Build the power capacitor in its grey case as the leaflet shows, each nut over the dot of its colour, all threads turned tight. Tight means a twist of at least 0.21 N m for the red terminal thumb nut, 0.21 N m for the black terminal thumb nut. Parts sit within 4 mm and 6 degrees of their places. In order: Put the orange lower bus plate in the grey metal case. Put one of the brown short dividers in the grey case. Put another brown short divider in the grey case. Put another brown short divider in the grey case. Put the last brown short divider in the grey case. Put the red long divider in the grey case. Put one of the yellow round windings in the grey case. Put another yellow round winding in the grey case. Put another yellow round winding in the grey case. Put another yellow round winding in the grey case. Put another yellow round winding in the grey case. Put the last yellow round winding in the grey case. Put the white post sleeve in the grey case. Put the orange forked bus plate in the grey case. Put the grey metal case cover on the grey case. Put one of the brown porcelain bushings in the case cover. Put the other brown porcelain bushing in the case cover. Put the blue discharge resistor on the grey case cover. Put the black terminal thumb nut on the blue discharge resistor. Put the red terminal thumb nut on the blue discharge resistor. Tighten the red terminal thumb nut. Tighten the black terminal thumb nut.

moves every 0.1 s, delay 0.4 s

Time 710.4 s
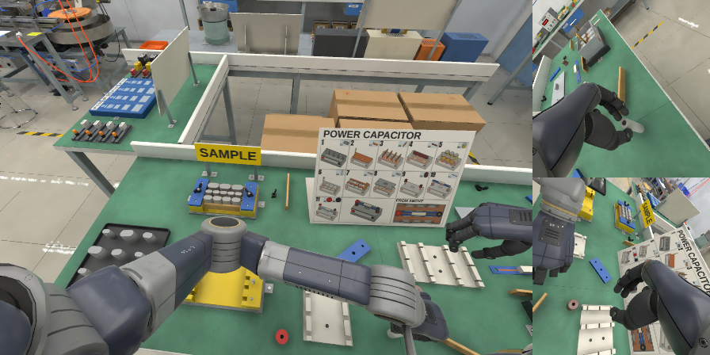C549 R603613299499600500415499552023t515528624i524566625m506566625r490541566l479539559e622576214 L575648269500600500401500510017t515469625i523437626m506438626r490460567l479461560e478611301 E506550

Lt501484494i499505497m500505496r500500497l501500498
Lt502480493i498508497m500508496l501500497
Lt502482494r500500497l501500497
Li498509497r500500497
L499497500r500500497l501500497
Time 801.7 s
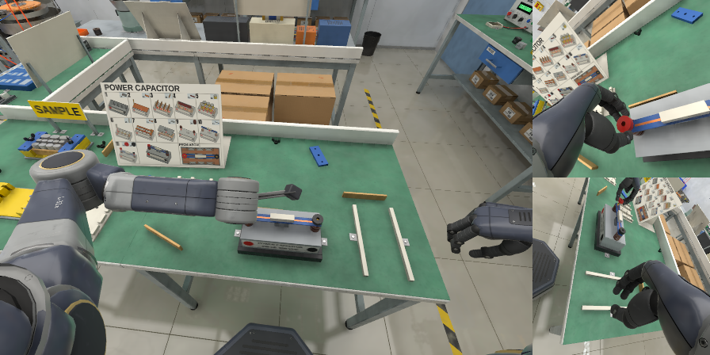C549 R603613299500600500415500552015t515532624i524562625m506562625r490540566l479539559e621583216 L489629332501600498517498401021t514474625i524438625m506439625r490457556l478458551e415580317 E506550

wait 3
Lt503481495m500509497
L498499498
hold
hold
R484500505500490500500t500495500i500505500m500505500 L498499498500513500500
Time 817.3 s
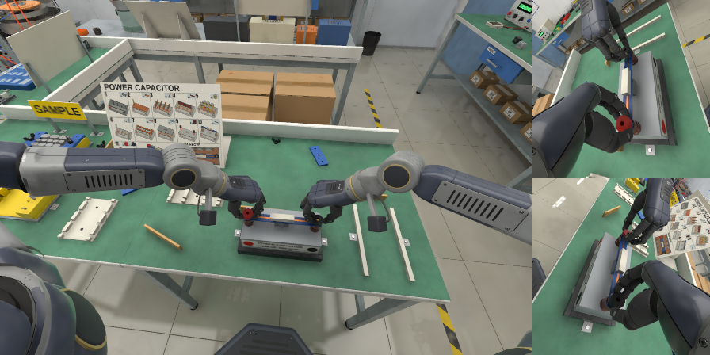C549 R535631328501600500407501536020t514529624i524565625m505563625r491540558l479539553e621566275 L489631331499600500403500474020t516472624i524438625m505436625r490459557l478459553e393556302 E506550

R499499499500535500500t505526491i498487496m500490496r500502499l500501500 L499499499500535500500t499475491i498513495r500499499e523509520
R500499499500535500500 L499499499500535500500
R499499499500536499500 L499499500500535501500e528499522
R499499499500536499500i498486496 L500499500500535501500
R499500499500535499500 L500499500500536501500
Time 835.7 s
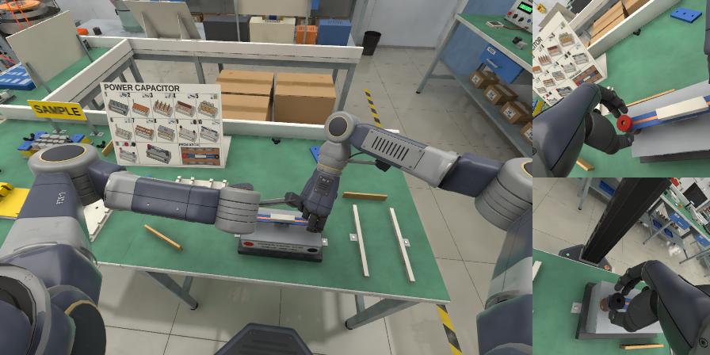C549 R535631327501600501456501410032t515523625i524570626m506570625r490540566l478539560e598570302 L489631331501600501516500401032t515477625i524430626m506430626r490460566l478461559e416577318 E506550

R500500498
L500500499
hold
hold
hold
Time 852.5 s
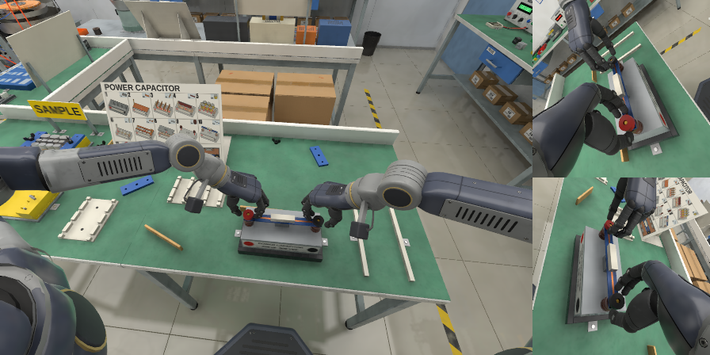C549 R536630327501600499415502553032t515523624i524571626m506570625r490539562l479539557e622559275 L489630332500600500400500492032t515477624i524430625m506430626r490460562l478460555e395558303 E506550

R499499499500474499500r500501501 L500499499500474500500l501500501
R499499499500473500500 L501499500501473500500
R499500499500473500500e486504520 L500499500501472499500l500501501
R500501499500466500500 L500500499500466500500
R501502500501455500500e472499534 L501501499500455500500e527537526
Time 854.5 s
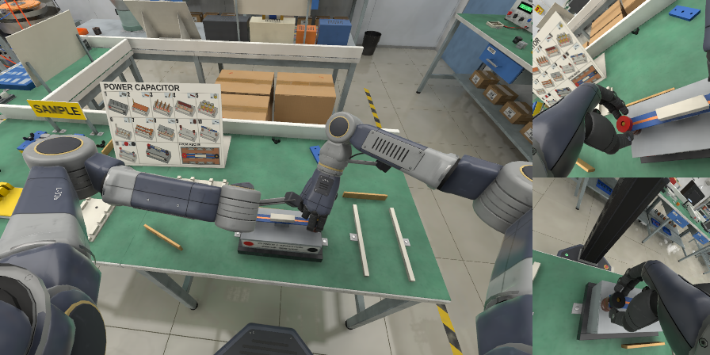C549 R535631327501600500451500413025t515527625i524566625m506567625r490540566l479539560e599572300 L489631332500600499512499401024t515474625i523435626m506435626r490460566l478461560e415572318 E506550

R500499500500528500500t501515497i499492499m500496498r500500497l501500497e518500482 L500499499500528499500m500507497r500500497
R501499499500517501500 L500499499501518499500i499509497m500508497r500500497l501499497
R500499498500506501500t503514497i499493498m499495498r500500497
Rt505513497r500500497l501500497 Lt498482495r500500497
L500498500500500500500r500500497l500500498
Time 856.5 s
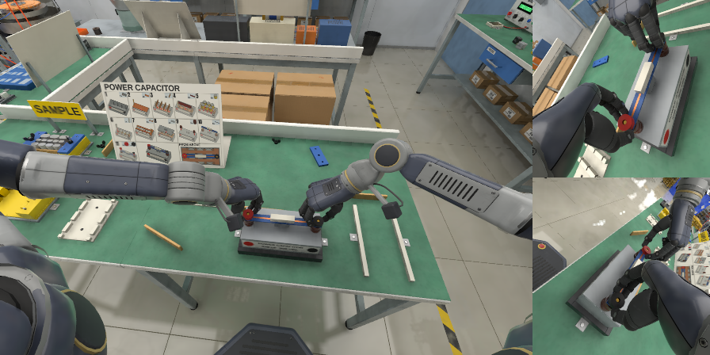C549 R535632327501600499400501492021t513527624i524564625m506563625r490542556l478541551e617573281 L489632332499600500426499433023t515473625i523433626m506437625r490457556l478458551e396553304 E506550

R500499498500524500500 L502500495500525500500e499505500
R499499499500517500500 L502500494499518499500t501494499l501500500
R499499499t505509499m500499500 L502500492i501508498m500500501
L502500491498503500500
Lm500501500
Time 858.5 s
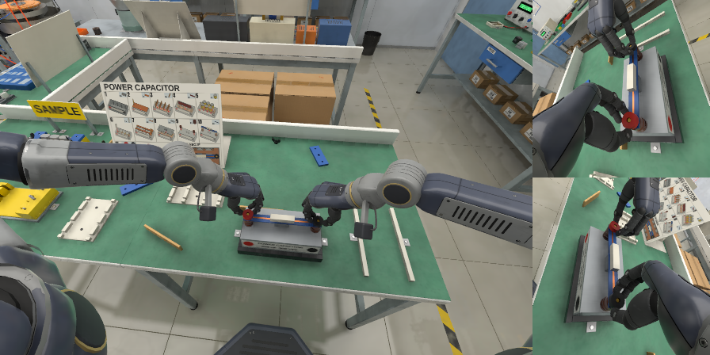C549 R535631327501600500420501560022t512527625i524564625m506564625r490543557l478541551e622563274 L488631334500600501405500468017t515470624i524435626m506441624r490458557l478458552e396549303 E506550

hold
R499499499500500500500
hold
hold
hold
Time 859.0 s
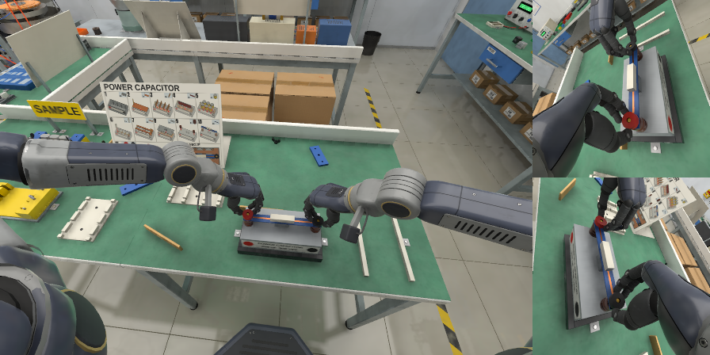C549 R535631327500600500427500568022t511527624i524564625m506564625r490543557l478541551e622562274 L488631334500600501405500468018t515471624i524435626m506441624r490458557l478458552e396549303 E506550

R499499498500498500500t507508498i499496499m500498499 L502499491499498500500t502494499i499505499
R498499498500495501500t503503500i499498500m500499500 L503499487498495500500t501497499i500502499
R498498498500489501500t500499500i500501500m500501500 L502499489498489500500t501500500i501500500
R498497498500483500500t500499500i500502500m500503500 L502499491498483500500t503502500i500498500m500498500e502500502
R499498498501477500500t500498500i500504500m500504500 L502500492499477500500t503503500i500497500m500497500e494523500
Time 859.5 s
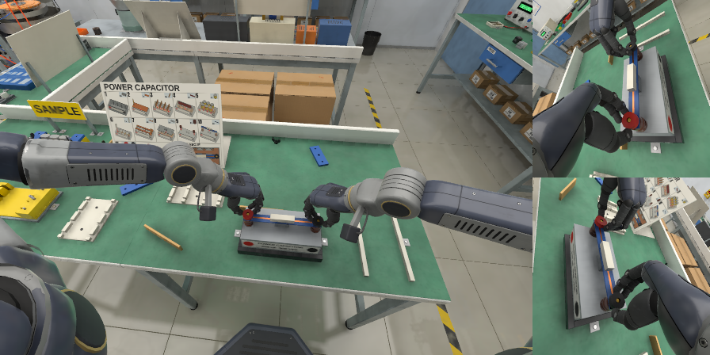C549 R535631327501600500426501567021t511527624i524564625m506564625r490543557l478541551e622561274 L488631334500600501406500467018t514471624i524435626m506441624r490458557l478458552e396549303 E506550

R500500498501474500500t501497500i500505500m500505500 L501501493500474500500t504503500i500496500m500497500
R500500499500483501500t502497500i500505500r500499502l500499502 L501500496500482500500t502504500i500496500m500494500r500501502l500501502
Rt503499500r500498504l500499503 L501500498500493500500t501503500i500498500m500494500r500503504l501502503
R501500499500499500500r500497504l500499503 L501500498500498500500t500501500m501494500r500502507l501503504
R500500499t502501500m500501501r500499506l501499506 Ll501502503
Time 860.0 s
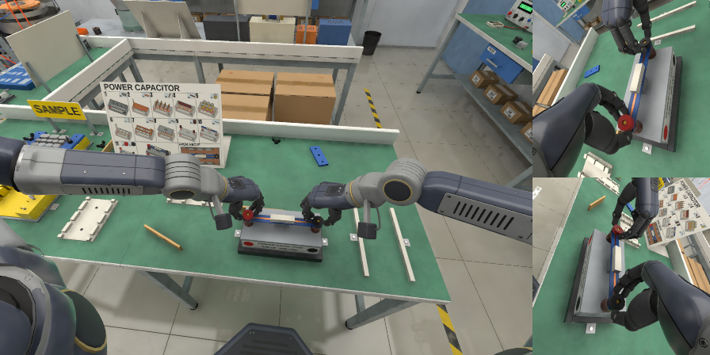C549 R535631327500600500409500542027t511524625i524567626m506566625r490543557l478541551e622562274 L489631331500600500419500441025t514474624i524432626m506436625r490458557l478458552e396550303 E506550

Lm500500501r500500504l500501503
Rt501506500i500495500m500497500r500500504l501499504 Lt499497501i500506500m500503501r500500503l500500504
R501500500t501513500i500488500m500488500r500500502 L499500500t499489500i500512499m499511500
R501500500501500499500t501511498i499495499m500495498r500500501 L499500501i500507500m500512500
Rt502521493i498493497m500492496r500501498l500500498 Lt500498500i499502500m500506500
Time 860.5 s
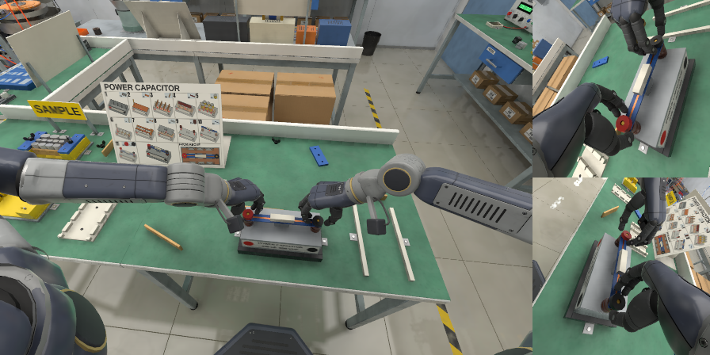C549 R535631327499600500405500533033t514523625i524571626m506570626r490540564l479539558e621566275 L489631331500600500426500432033t516477624i524429626m507428625r490460564l479462557e395556304 E506550

Rt504533485i497488494m499489493r500500497 Lt501492498i499505499m500503498
R499500500500501500500t504534484i498484494m499486493l501500497 L499501500500501500500t502477492i498512496m499509495r500500497l500499498
R499499500500503500500t504535484i498482494m499484493r500500497l501501497 L499501500500503500500t504464485i497518493m499515492l501500497
R498499500500509500500t504534485r500500497 L499500499500509500500t504462483i497519493m499517492r500500497
R498499500500515500500l500500498 L499500499500515500500t504462483i497520493m499518492r500500497l501499497
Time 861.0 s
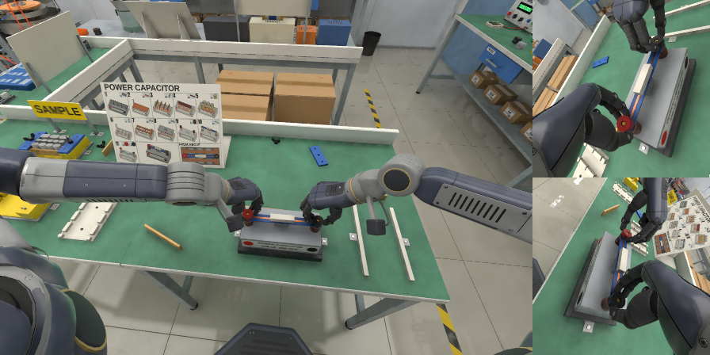C549 R535632327501600500405501532021t515529624i523565625m506564624r490540564l479539558e621565276 L489631332500600500426500432023t515474625i524436626m507435626r490460566l479461560e395556304 E506550

R499499500500519500500r500500497l500500498 L499500500500518500500t503463483r500500497l501499497e507473502
R499499500500520500500 L499500500500519500500
R500499501501520500500t509535485r500501497l500501498 L499500500501520500500t499464483i495519492r500500497l500500498
R500499501501519500500 L499500500501519500500
R499499500500512500500t512535485m501483493r500501498l500501498e499500502 L499500500500512500500m501516492r500499497l500500498
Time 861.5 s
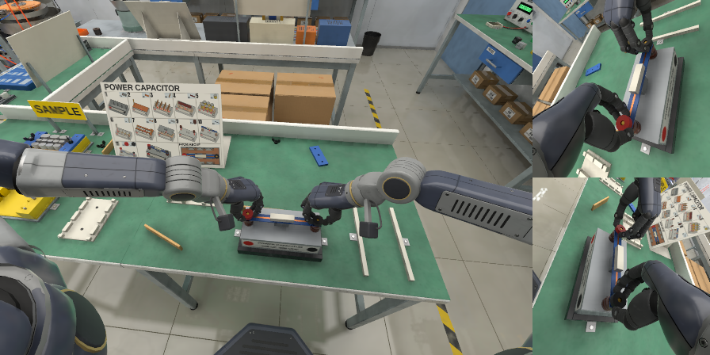C549 R535632327501600500414501550019t511530624i525563624m505564624r490540560l479540554e622561275 L489631332500600499414500449018t519470624i525438626m505436625r490460562l479460555e396548304 E506550

R499499500500505500500
Lt496465484l500499498
Rt513535484m499484493r500501499l500501499
R499499499500502500500 L499500499500502500500t495464483r500499499
R499499499500511500500 L499500500500512501500
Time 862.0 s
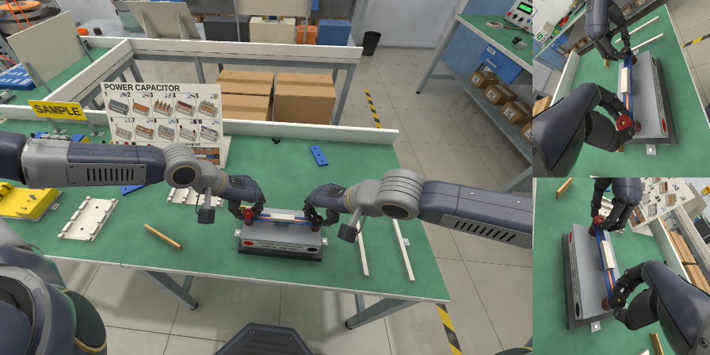C549 R535632327501600500429501570018t509530623i525563625m506564624r490541557l478541552e621559275 L489632332500600500404500471018t520470624i524437626m505437625r490460558l479460553e396549304 E506550

R499500499500522499500t514535484i496483494r499501499 L499500500500522501500
R499499499500527499500 L499500500500527500500t494464483r499499499l500499500e501531504
R499499499500526500500 L500500499500526499500
R499499500500517500500t515535484i495482493r500501500e494512509 L500499499500517500500
L500499499500507500500
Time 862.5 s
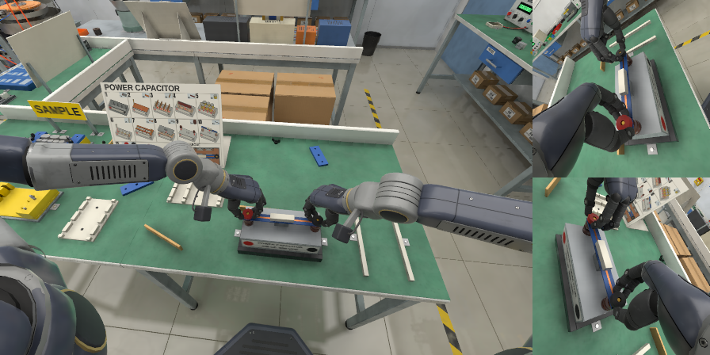C549 R535632327501600500442501581018t510531623i525564625m505564624r490542556l478542551e621564276 L489632332500600500401500488019t519470624i524437626m506436625r490459557l478459551e395556304 E506550

Rt517535484 Lt493465483r500499499
hold
R499499499500502500500
R499499499500507500500
R499499499500512500500
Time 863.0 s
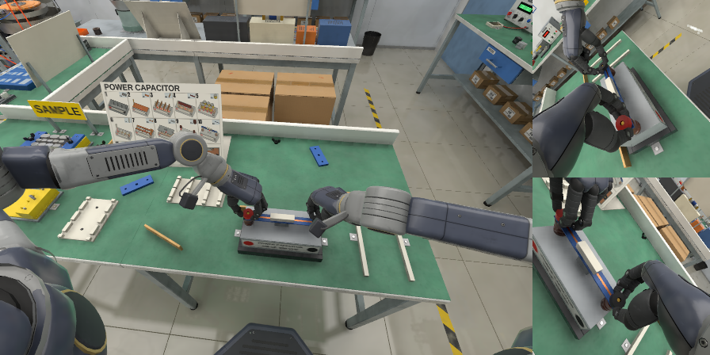C549 R535632327501600500464500593019t511530624i523564625m505563624r490543556l478542551e619569278 L489632332500600500401500513019t517470624i523438626m506436625r490458556l478458551e396562305 E506550

R499499499500515500500
R498499499500514500500 Lt496464484i498518493
R499499499500509500500
Rt516536483m500486494
hold
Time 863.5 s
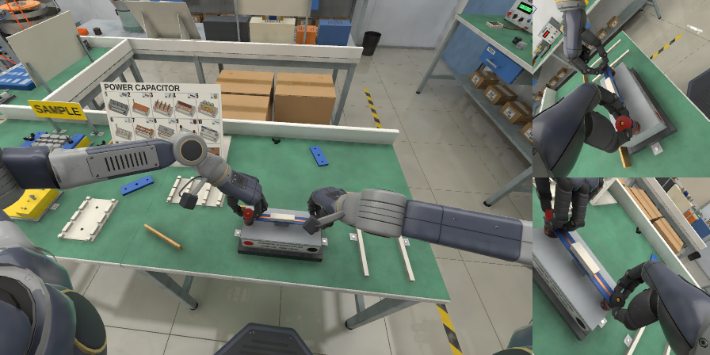C549 R536632327500600500475500597019t512530624i523564625m505563624r490543556l478542551e618572280 L489632332500600500401500513019t515471624i523438625m506435625r490457556l478458551e396562305 E506550

hold
L500499500500499500500t497481494i498508498m500510497
L500499500500496500500t501500500i500499500m500501500
L500498500501489500500t500501500i500498500m500499500
Rt517536483m500486493 L500498500501482501500t500502500i500497500m500497500e496481496
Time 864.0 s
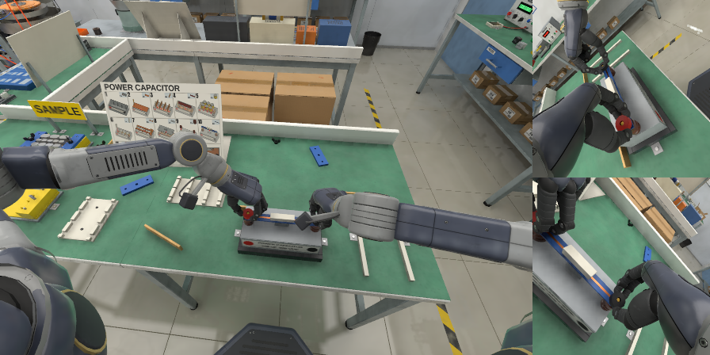C549 R535632327500600500485500599019t511530624i523564625m505563624r490543556l478542551e616575282 L489632332500600500401500513019t514471624i525439625m506435625r490457556l478458551e396562305 E506550

Re498496504 L499499499500476501500t499503499i500497499m500496499e501470499
L499501499500474500500t500505499i500493499m500494499r500501502l500501501
L500501499500483499500t500504500i499493500m500496500r501503503l500500503
R498499499 L500500498t500502500i498494500m500499500r500502506l500501504
Rt518536482 Li498499500r500501504
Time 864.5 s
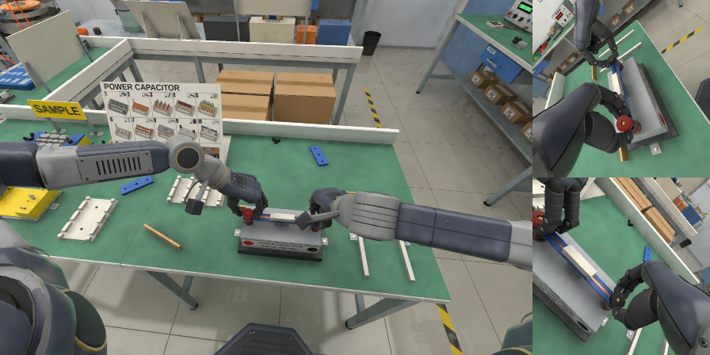C549 R535631327500600500485500599019t512530624i523564625m506563624r490543556l478542551e616574282 L489631332499600500401499486026t515474624i526435625m506432626r490457556l478458551e395554304 E506550

Lt500499500i499501500r500500503l501502505
Lm500501500r500500502l501502503
Lr500500502l501501503
Lt500493500i500507500m500508500r500500504l501500502
L499499499t500489500i500511500m500512500
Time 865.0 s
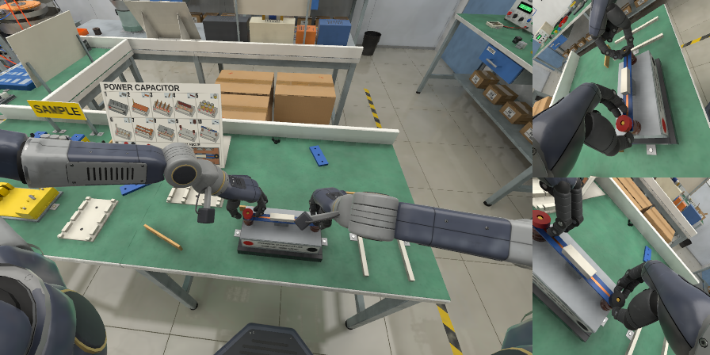C549 R535631327500600500485500599019t513529624i523564625m506563624r490543556l478542551e616573282 L489631332500600500404500471034t515478624i524429625m506429625r490460561l478460556e396548304 E506550

Lt500489500i500511500l500500501
Lt500502500i500502500m500499499
R497499499500501500500 Lt502486496i498505498m499507496r500500499l500500499
Lt503472489i497511495m499514493r500500497l500500497
Lt504467487i497515494m499517493l501500497
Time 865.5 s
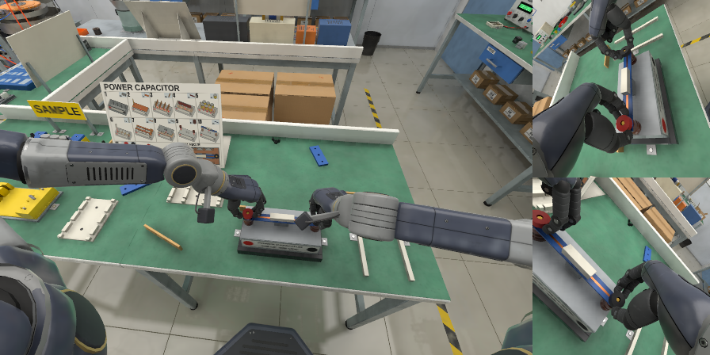C549 R536631327500600500485500599019t515529624i523565625m506562624r490543556l478542551e616573282 L489631332500600500404500472022t515473625i525437626m507435627r490460566l479461559e396548304 E506550

Lt503474491i498512496m500514495r500500497
Lt504472489i498514495m499516493r500500497l501499498
Lt504468486i498515494m499517492l501500498
Lt504473490i498512496m499514494r500500497l500500498
L499499499500501500500t504472489i497513495m500515493r500500497l500500498
L499499500500506500500t504468487i497515495m500517493l500500498e500505501
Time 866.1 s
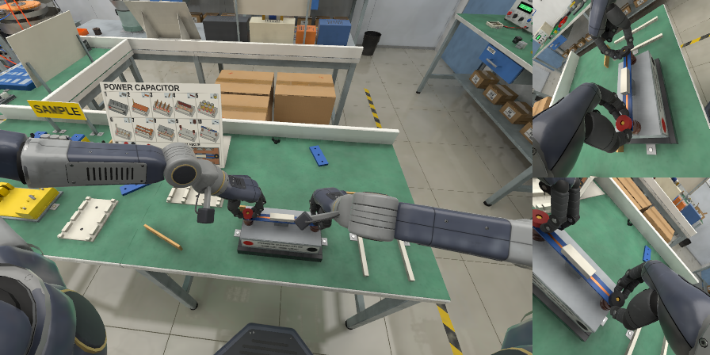C549 R536631327500600500486500599019t515529624i523565625m506562624r490543556l478542551e616573282 L489631332500600500404500472020t514471624i524437625m506435625r490460562l479461557e396548304 E506550

L499499500500512500500t505465484i497517493m500519491r500499498l500499498
L499499499500517500500r500499498l500499498
L499499499500519500500t502472489i498514495m500514494
L499499498500519500500t499474490i498513495m500513494r499499498l500499499
L499499498500520500500t498471488i498516495m500514494l500499499
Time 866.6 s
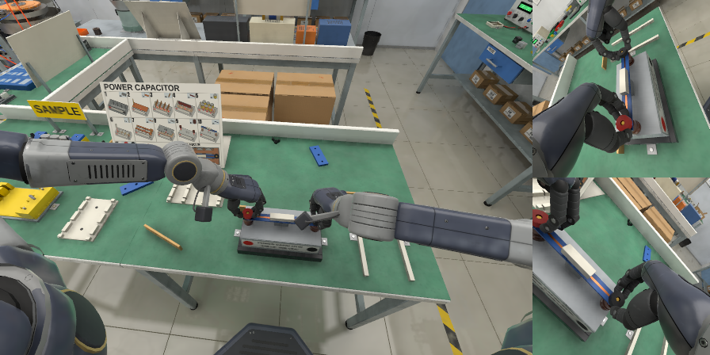C549 R535631327500600500486500599019t515529624i523565625m506562624r490543556l478542551e616573282 L489631332500600500402500478020t515471624i524437625m505436625r490460559l479460553e396549304 E506550

L499499497500516500500t497467486i497518494m500515493r499498499
L499499497500508500500t496466485i497519493m500516493e504503504
hold
Rt513537483m499487495 Lt495466485
Rt503535484
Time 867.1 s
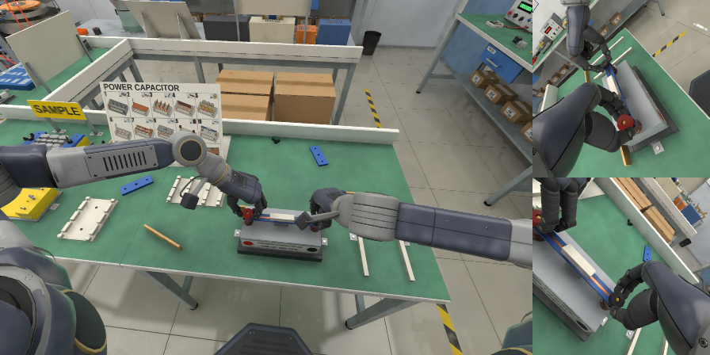C549 R535631327500600500486500599019t515529624i523565625m506562624r490543556l478542551e616573282 L489631332500600500401500513019t520471624i524436625m505438625r490459556l478459551e395561305 E506550

L499499497500507500500t494466484
Rt502534485m500487494 L499499497500518500500
L499499498500525500500t493467484e516511514
Rt502534485 L500499498499528500500
L500499497500522500500t491467485i498520492m501516492
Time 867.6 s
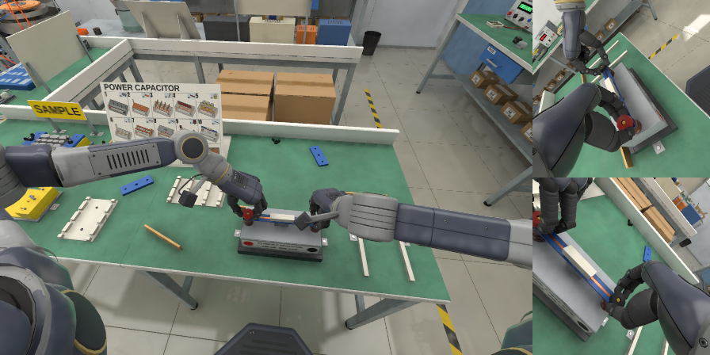C549 R535632327500600500486500599018t522530624i522565625m505563624r490543556l478542551e616574282 L489631332500600500402500520019t520470624i523435625m504438625r490457556l478458551e397563306 E506550

Rt501534484 L499499497500511501500
L499499497500504501500
Rt500535485 Lt490466485
Lt489466484i499519493m501515493
L499499498500505500500e505498504
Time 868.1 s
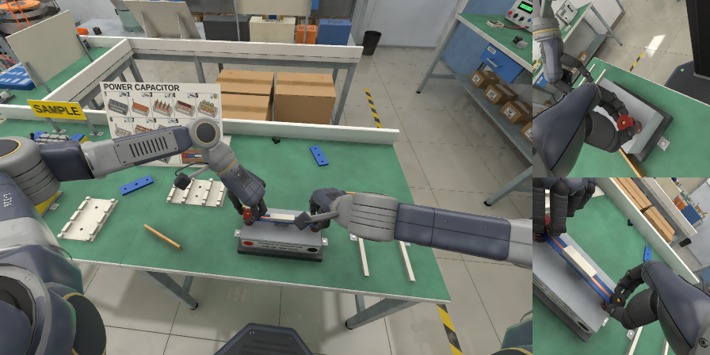C549 R535631327500600500486500599019t521530624i522564625m505562624r490543556l478542551e616574282 L489631332501600500416501554019t520470624i522436625m504438625r490457556l478458551e402567310 E506550

Rt499534485i499482493 L499499498500512500500e510497508
L499499498500517501500
L500499498500518501500
Rt498534485 L501499500501514500500t490467484i497513495m501518491
hold
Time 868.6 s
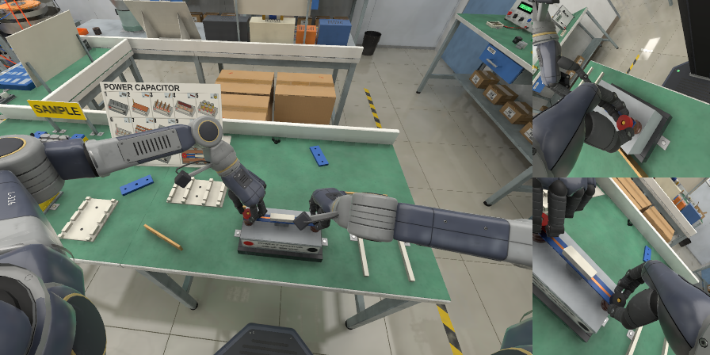C549 R535631327500600500486500599019t520530624i522564625m504563624r490543556l478542551e616574283 L489631332501600500421501561018t519470624i525437625m504437625r490457556l478458551e405567313 E506550

hold
L500500499500500500500
Rt497534485
hold
hold
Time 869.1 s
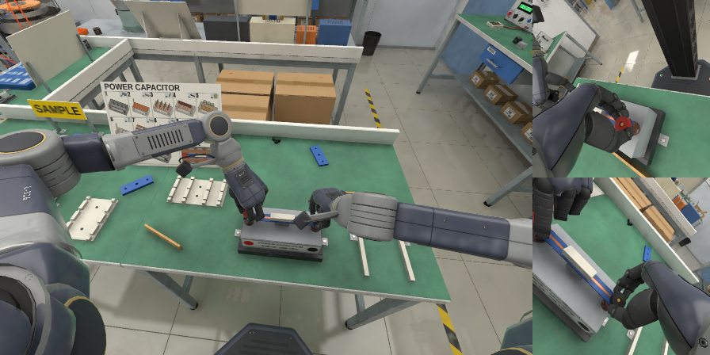C549 R535631327500600500487500599019t519530624i524564625m504563624r490543556l478542551e616574283 L489631331500600500433500574017t518470624i523439624m504436626r490457556l478458551e409568315 E506550

L500500499500500500500
Rt496534485
hold
hold
R500499499500498500500t498532486i498484494 L500499499500500500500t492468486i499512496m501519491
R500499499500492500500t497516495i499492498m501494498 L501499500501495501500t494484495i499506498m501509496
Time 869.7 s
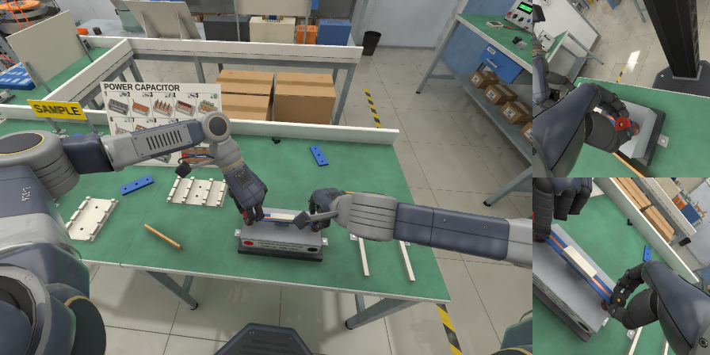C549 R535631327500600500487500599019t519530624i524564625m504563624r490543556l478542551e616574283 L488631331501600499432501573017t518470624i523439624m504436626r490457556l478458551e409568315 E506550

R500499500500485500500t500499500i499500500m500500501 L502499501501488501500t500501500i499500500m500501500
R500499499500480500500t499498500i500502500m500502500 L502499501501482500500t500502500i499498500m500499500
R500499499500478500500t498498500i500503500m500503500e509481488 L501499501501480500500t500502500i500497500m499497500e486498490
R500499499500482500500t498497500i500503500m500504500 L500498501500483500500t499502500i500496500m499496500
R500495499500489500500t497491500i500508500m500509500r500498502l500499502 L500495501500488499500t499507499i500491500m500491499r500501502l500501502
R500485499500495500500t496487499i500509500m501511500r500499504l500499503 L500484500t498510500i500486500m501490499r500501504l500501503e497489498
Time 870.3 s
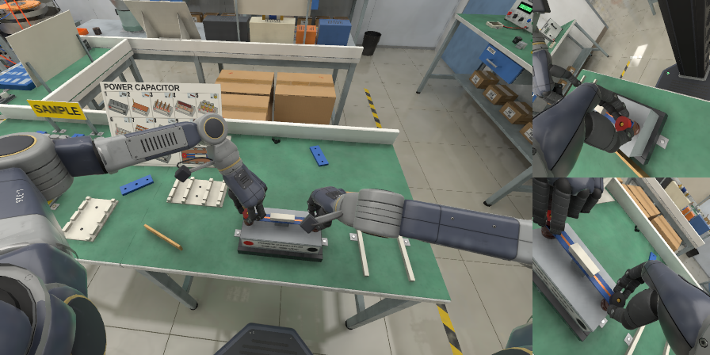C549 R535631327501600500468501595022t521527624i524566625m504564625r490543556l478542551e619570279 L489631331500600500421500561021t518473624i523438625m504435626r490457556l478458551e405568313 E506550

R504474498500498500500t497491500r500498507l501498506 L496474498500498500500i500489500m502492499r501503505l501503504e495482497
R518470491500496500500t498497500m502504500l501499503e504486495 L480470495500494500500i500495500r500501506l501501505e482482484
R533472485500493500500r500500504e519469451 L463472492500488500500t499502500m501499500e467484468
R549478484500491502500r500500502l500500502e520469430 L449478493500485500500r500500504l500500503e462487455
R554485480500490501500r500500502 L444485491500483500500t499500500e464491446
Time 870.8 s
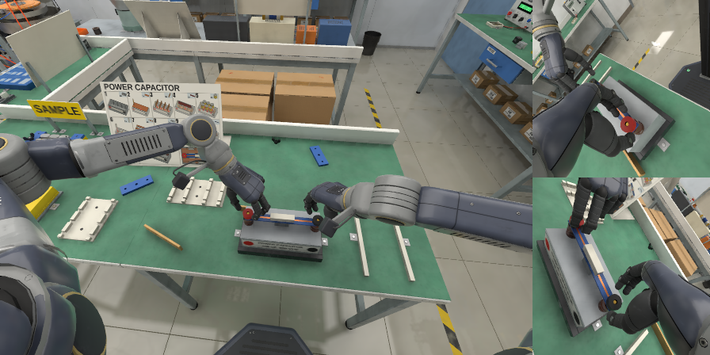C549 R536625327501600500450501587045t516516624i524575625m505576625r490542560l478541554e621560275 L488625332500600500411500545043t516482624i523424625m505424625r490459559l478460554e400563309 E506550

R554489478500489500500r500500502 L443490490500483500500r500500502l500500502e468494441
R554489479500488500500r500500502l500500502 L442489491500483500500e476493441
R554490479500488500500r500499501 L442489491499482501500r500500501e482494441
R554490478499488500500r500499501 L443490491499482501500e488496443
R554489477499488500500 L443490490500483500500e494496446
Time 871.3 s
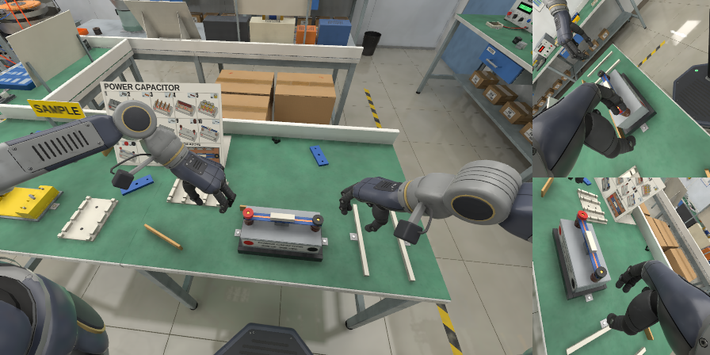C549 R560614317501600500436501577045t515516624i524576625m506577625r490541565l478540557e629551241 L462614328501600501402501518045t515483624i523423625m506423625r490460565l478461558e381556283 E506550

R554490478499488500500l501499501 L442490490500483500500e498496448
R552494479499488500500 L444492491499482501500e502495456
R547499480499489499500 L450497492499483501500e504498465
R532509487499493499500 L468508494500490501500e502506478
R515517494 L485517497e500509492
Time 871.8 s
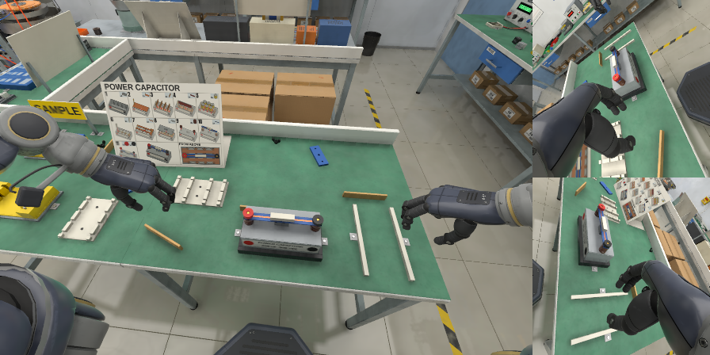C549 R587609307500600501422500563045t515516624i524576625m506577625r490540566l478540559e626560219 L433609324501600501401501487045t515483624i523423625m506423625r490460566l478460559e375555257 E506550

R505514497 L495514499e500504501
R501505499
R500500499 L501499499500500500500
L501499499
L500500499
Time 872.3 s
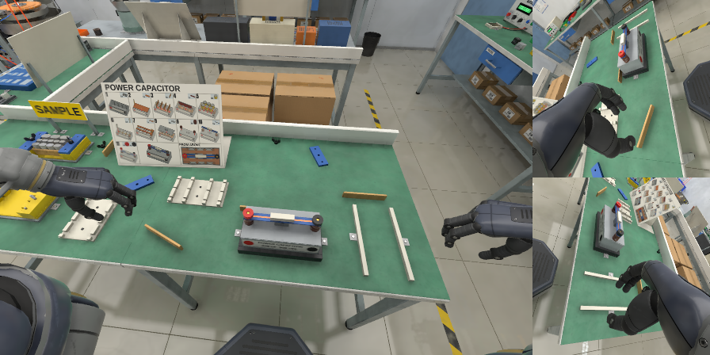C549 R604612300500600501415500552045t515516624i524576625m506577625r490540566l479539560e624565213 L415612321500600500405500468045t515483624i523423625m506423625r490460566l478460559e376556241 E506550

hold
hold
hold
hold
hold
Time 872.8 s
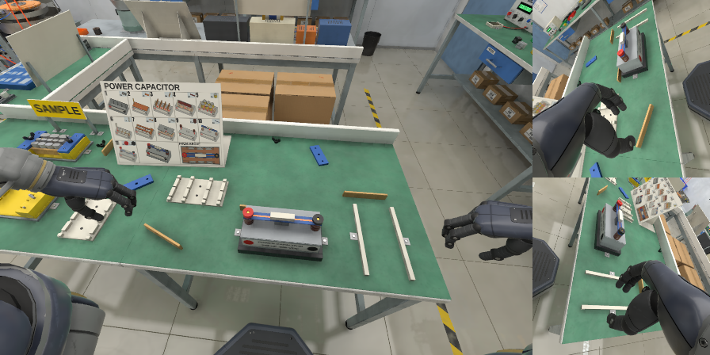C549 R604612300501600500415501552045t515516624i524576625m506577625r490540566l479539560e624565213 L415612321500600500405500468045t515483624i523423625m506423625r490460566l478460559e376555241 E506550

hold
hold
hold
hold
hold
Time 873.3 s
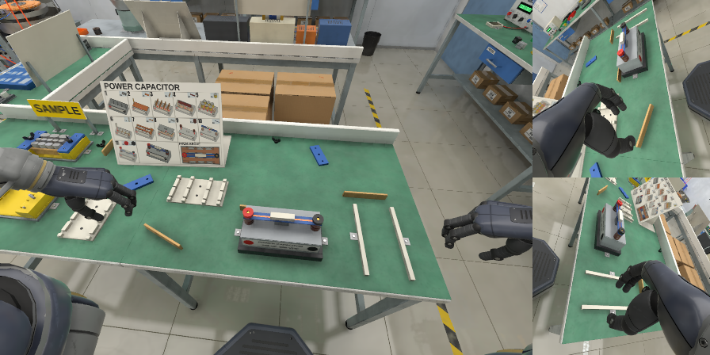C549 R604612300501600500415501552045t515516624i524576625m506577625r490540566l479539560e624565213 L415612321500600500405500468045t515483624i523423625m506423625r490460566l478460559e376555241 E506550

done
